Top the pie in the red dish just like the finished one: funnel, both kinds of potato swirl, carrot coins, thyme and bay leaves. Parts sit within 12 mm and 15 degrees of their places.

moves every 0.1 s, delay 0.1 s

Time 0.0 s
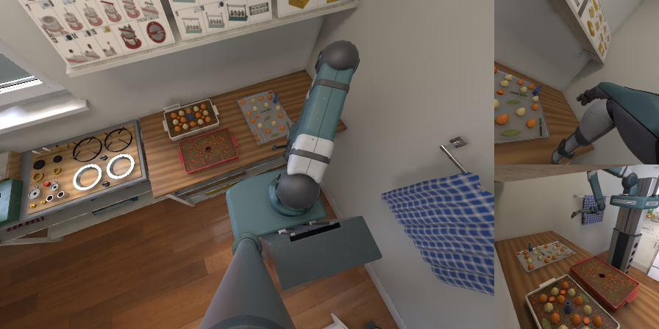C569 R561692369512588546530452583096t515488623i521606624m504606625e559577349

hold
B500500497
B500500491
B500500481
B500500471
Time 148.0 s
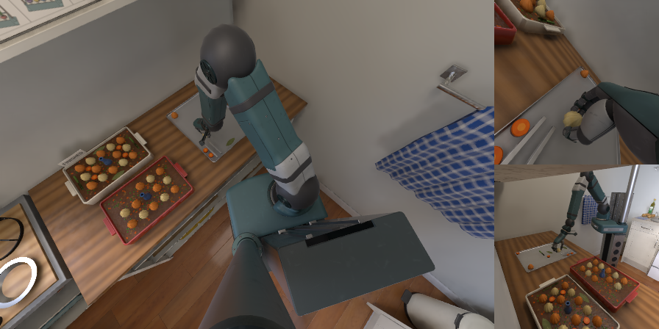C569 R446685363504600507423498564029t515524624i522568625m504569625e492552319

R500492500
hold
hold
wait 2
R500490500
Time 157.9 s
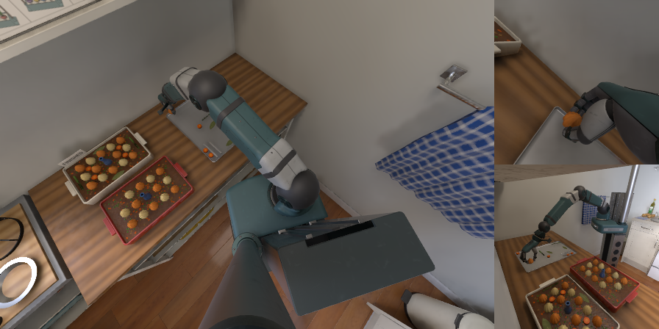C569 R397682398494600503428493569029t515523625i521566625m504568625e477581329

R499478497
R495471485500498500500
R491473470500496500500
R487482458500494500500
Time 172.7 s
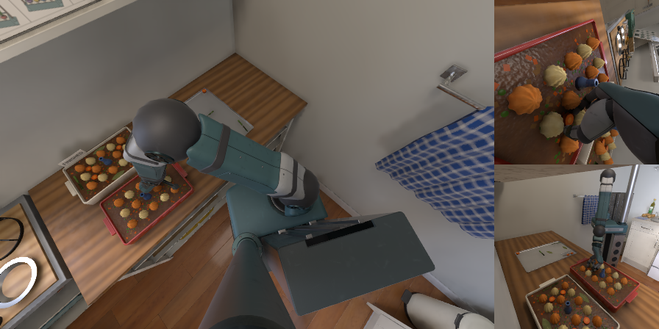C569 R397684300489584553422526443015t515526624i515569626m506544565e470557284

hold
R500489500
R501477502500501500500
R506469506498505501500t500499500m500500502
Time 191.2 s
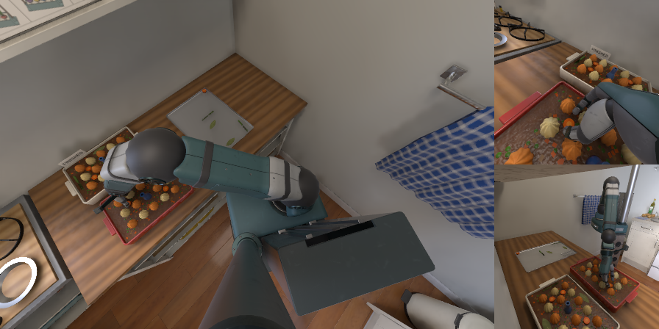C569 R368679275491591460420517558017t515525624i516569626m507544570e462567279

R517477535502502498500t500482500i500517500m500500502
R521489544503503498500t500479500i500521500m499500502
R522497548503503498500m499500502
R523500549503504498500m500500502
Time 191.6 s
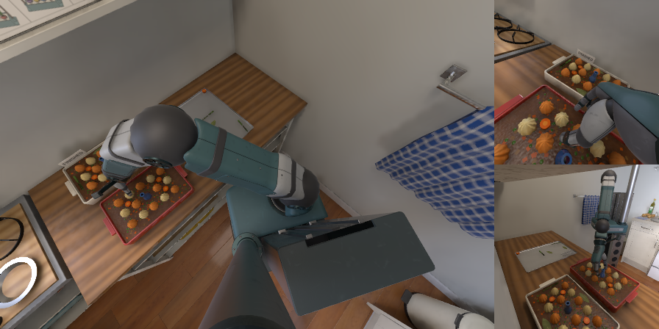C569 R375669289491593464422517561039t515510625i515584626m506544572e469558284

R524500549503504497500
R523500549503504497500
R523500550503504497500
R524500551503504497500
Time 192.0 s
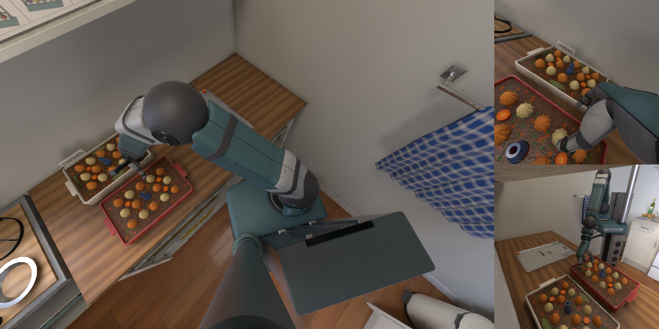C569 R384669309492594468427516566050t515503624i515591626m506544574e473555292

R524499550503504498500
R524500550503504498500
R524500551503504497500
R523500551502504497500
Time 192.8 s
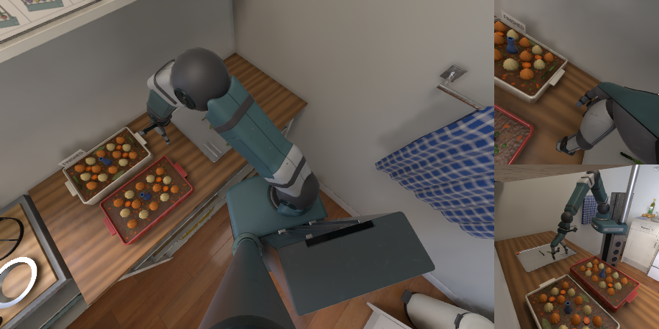C569 R404669352497597476437517576050t515502624i515591626m506544574e482555309

R524500551502503497500
R524499551502503497500
R524499550502503497500
R524500549502503497500
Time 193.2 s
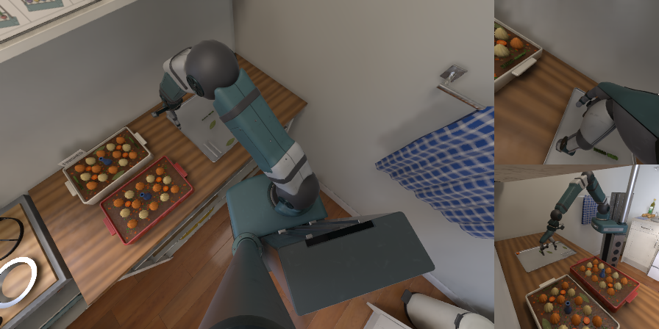C569 R414669373500598479442517579050t515502624i515591626m506544574e485558318

R524500550501503497500
R525500550501503497500
R525500550501503497500
R524500550501502497500
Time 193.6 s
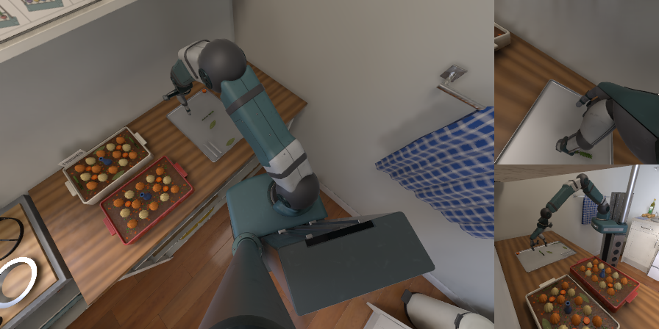C569 R424669394504598480446519582050t515502624i515591626m506544574e489563327

R524500549501502497500
R524501549501501497500
R523503548501501497500
R522508545501501498500
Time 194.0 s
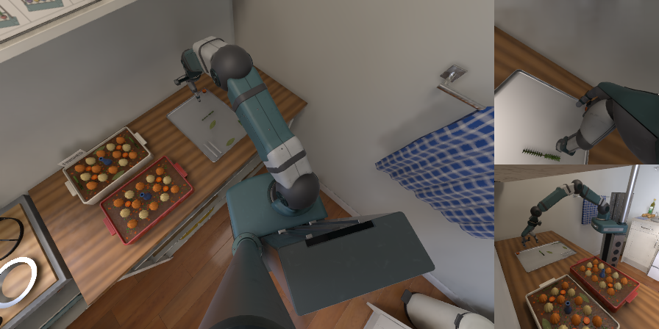C569 R434669415508598481450521584050t515502624i515591626m506544574e492573337

R517517534501501499500
R511524521501500499500
R505523509
R502518503
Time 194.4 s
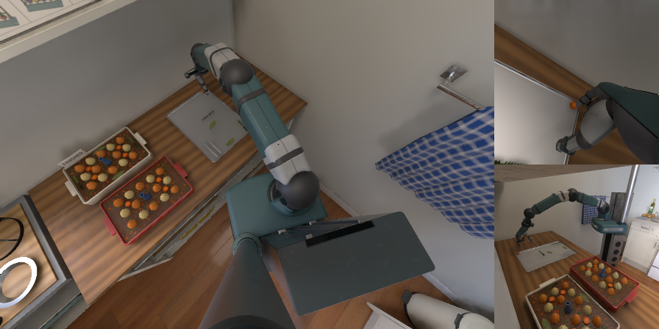C569 R440676429511598481451522585050t515502624i515591626m506544574e494587345

R501509501
R501503500
hold
hold
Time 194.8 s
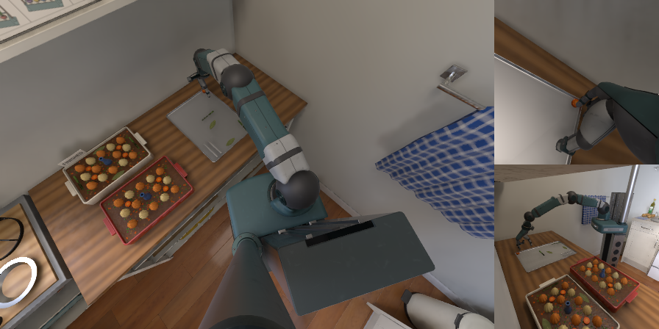C569 R441681430511598482451521585050t515502624i515591626m506544574e494590346

hold
R503507502500501500500
R506515504
R505518503500501500500
R502515502
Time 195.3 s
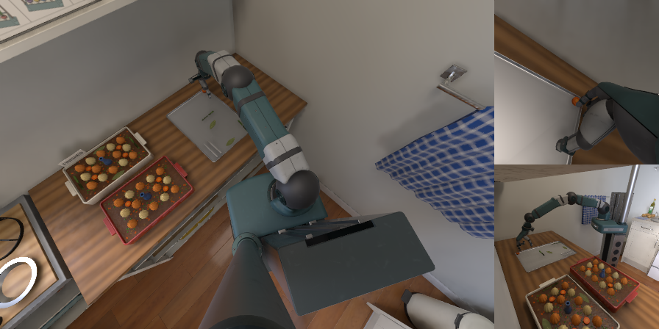C569 R442684431511598481452521585050t515502624i515591626m506544574e494593347

R501513500
R500511501
R497507503
R493502507
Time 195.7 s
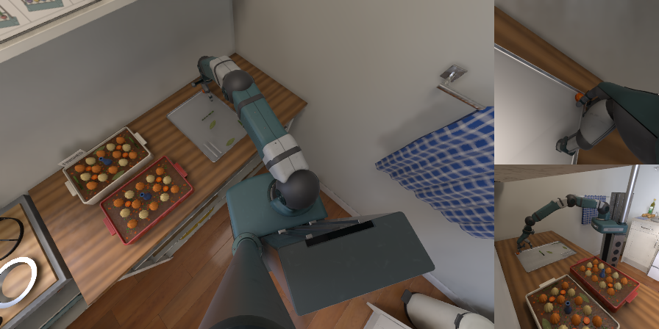C569 R443690432510598481452521585050t515502624i515591626m506544574e494597348

R490500508500499500500
R490499508
R494499505
R498497502t500506500i500496500
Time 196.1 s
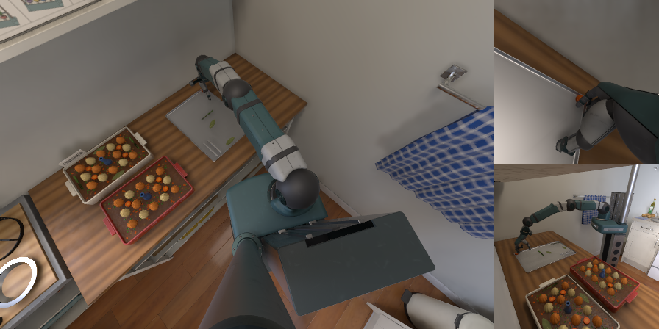C569 R439690435511598481452522585049t515502624i516590626m506544574e493606349

R500489501t500512500i500490500
R500482502501501501500t500512500i500490500
R499480506502504503500t500511500i500490500
R497482511503508506500t500501500i500497500
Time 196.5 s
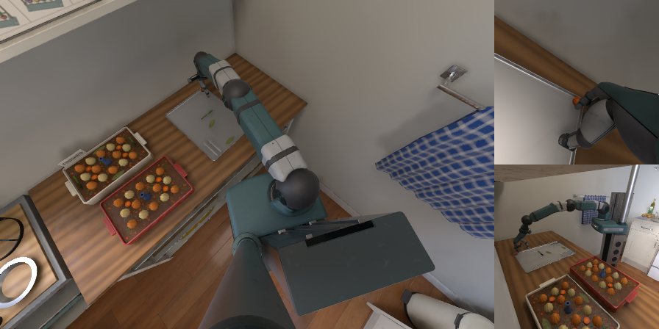C569 R439686435510598482452521585035t515512624i516582626m506544574e493604348

R496489515504511508500t500503499i500496499m500500499
R496495517505512509500t500502500i500495500m499500500
R496499517505511510500t500503500
R496500516504510509500t500504500m500500501
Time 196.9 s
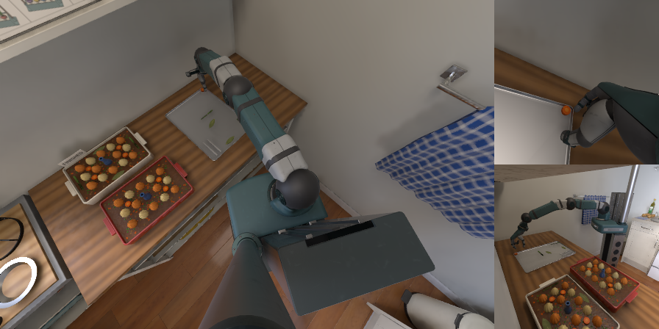C569 R437681442497599487463511592027t515517624i516575625m506544574e494602349

R497501514503509508500t500502500i500497499
R498501511503507507500t500506499i500493498m500500499
R499500508503505506500t500501500i500498500m500500499
R499500506502504504500t500504500i500496500m500500499
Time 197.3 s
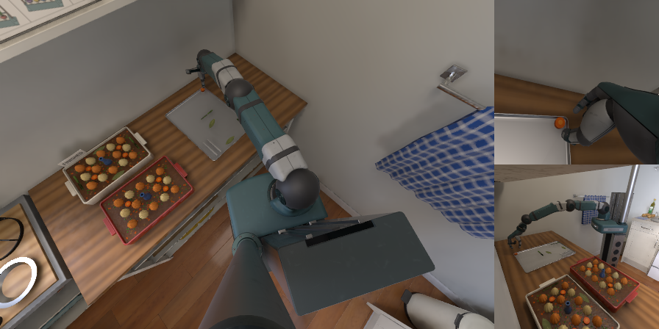C569 R435681448484598493475503597021t515521624i516570625m506543574e495605349

Rt500499501i499503501m500500501
hold
hold
hold
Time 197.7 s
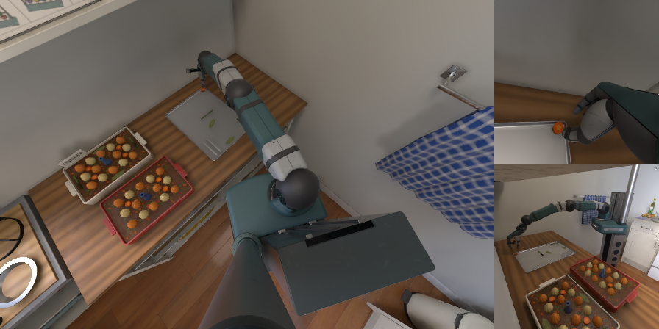C569 R434681449480598495478500598021t515522625i515571626m506543574e495606350

hold
R501499494498501500500
R502497486495503500500
R502496478492505500500
R502498474490506500500t500496500i500505500
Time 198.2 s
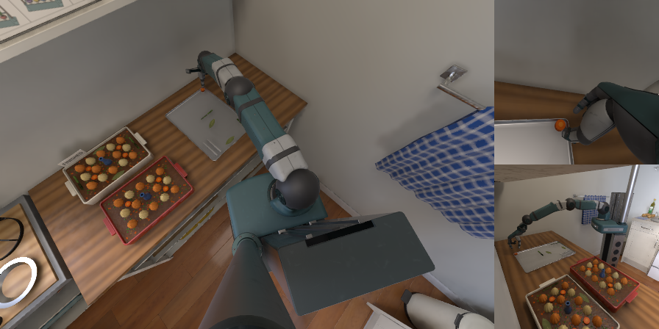C569 R435681446480598492480504598021t515521625i515572626m506543574e495602349

R502500474490506500500t500484500i500517500
R502500477491505500500t500482500i500518500
R501499483493504499500
R501500488495502499500
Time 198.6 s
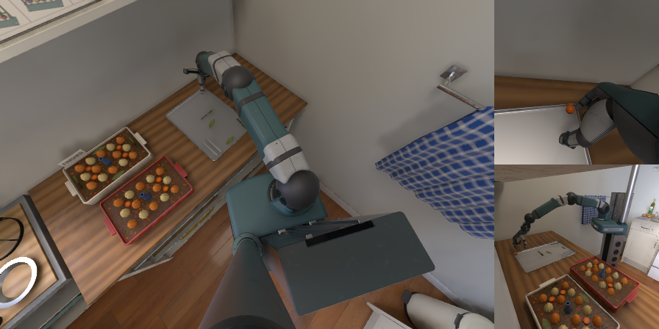C569 R435680435478596481488517598041t515509625i515586626m506543574e494591347

R501500494498501500500
hold
hold
R500500500
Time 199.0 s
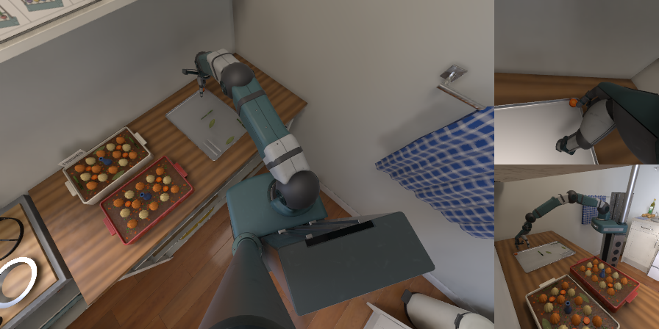C569 R436680432478595478491521597049t515503625i515591626m506543574e494589346

hold
hold
R500508500
R500517500
R501519501
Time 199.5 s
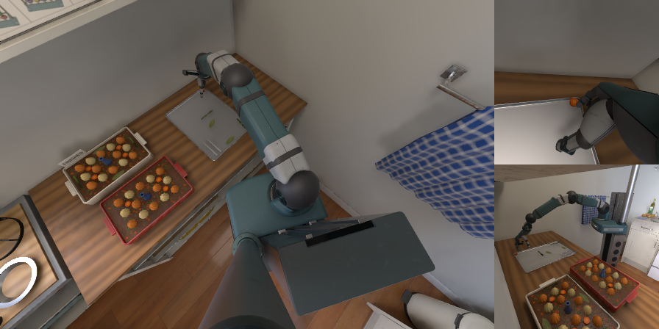C569 R436683432478595477491521597050t515502625i515591626m506543574e494590346

R501516501
R501514500
R500511501
R498506505
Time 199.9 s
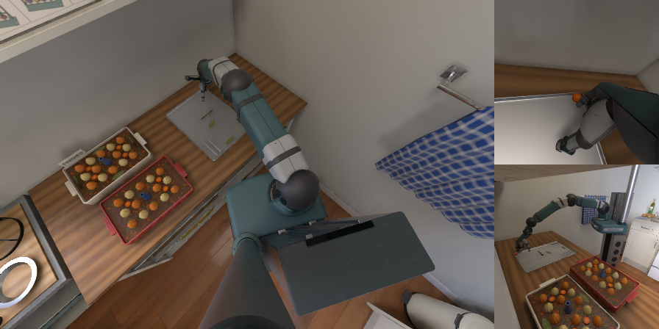C569 R436689432478595477491521597050t515502625i515591626m506543574e493595347

R496502509
R495500512
R495500512
R497500507i500502500
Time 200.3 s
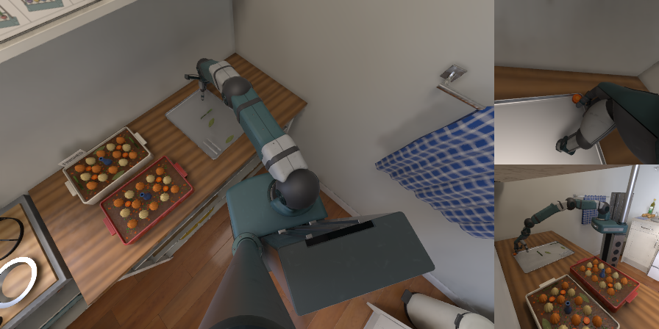C569 R434690436478595477491521597049t515502625i515590626m506543574e493602348

R499497502t500504500i500497500
R499490500t500510500i500491500
R500483501500501501500t500510500
R500480507503503503500t500510500i500491500
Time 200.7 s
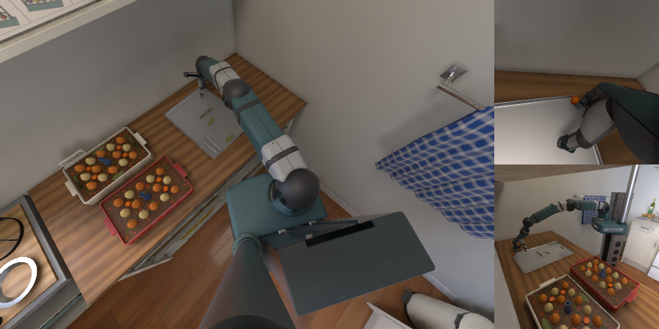C569 R434688437478595478491521597040t515509625i515584626m506543574e493605348

R501481514507505506500t500509500i500490500
R501489517509506508500t500508500i500494500
R500496518509506509500t500499499i500497499
R500500516508505508500t500504499i501492499m500500499
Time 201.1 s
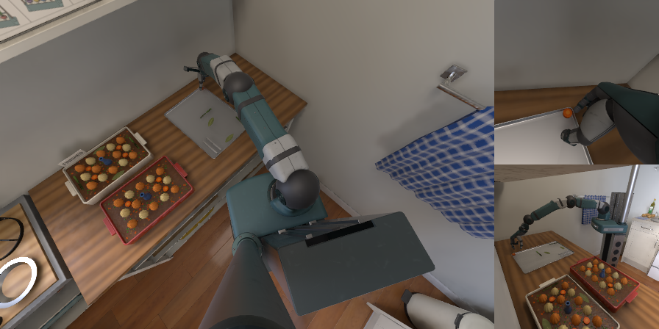C569 R433681444468594489497511599025t515519625i515575626m506543574e494598348

R501501514507504507500t500503500i500498500m500501500
R502501510505503505500t500503500i500497500m500500499
R501501507504502504500i500502500m500500501
R500500504i500501500
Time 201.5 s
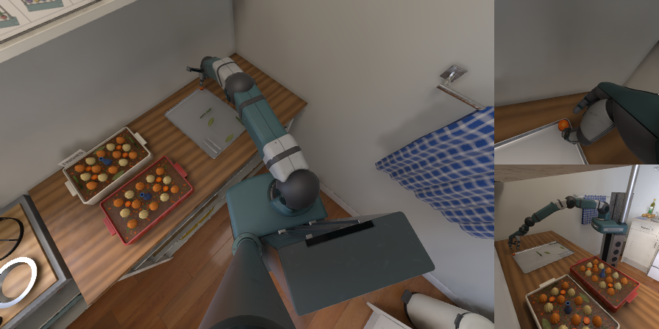C569 R433681449459591499502502600021t515521624i515571625m506544574e495599349

hold
hold
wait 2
R501499500501498498500
R501499499502494495500
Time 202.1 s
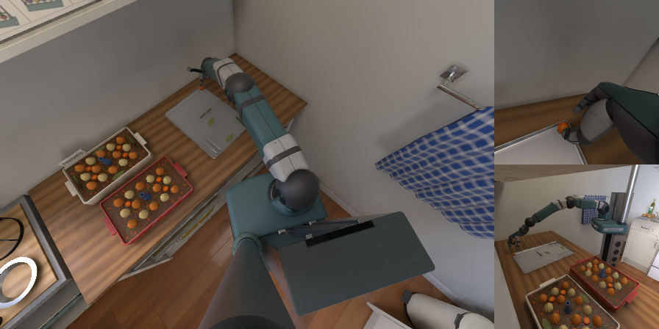C569 R433681450458591501502500600022t515521624i515572625m506543574e496600349

R501499498503491492500
R501499497504488490500t500494500i500506500
R502499496504487488500t500482500i500518500
R502499496504486488500t500482500i500518500
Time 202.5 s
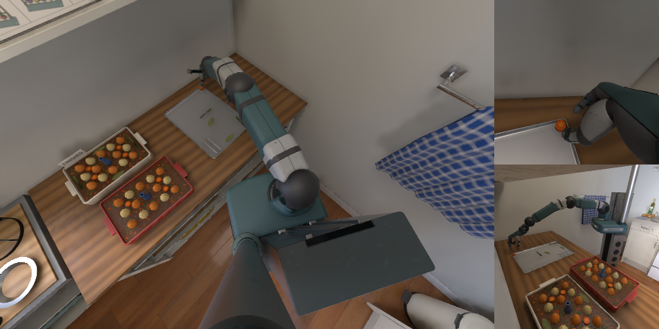C569 R434681449468595500490496599023t515520624i515573626m506543574e496599349

R502499497504486488500
R502500496504486488500
R502500496504486489500
R502499496504486489500
